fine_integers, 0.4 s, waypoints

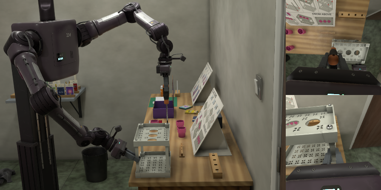R 490 -1 91, 79 31 -53, 37 -93 0, 12. L 530 270 365, 1 1 -100, 33 -95 -1, 31. Base. Camera 1284 -1452 787, -45 86 -23, 89 45 -5
49023,-72,9114,-25549,-4974,-14129,1235,53043,26953,36538,-30871,-5181,-124,3123,0,0,0

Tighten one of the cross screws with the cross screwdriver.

49044,-80,9105,-25514,-4981,-14126,0,53048,26875,36346,-31344,-400,-105,0,-7,-3,-1
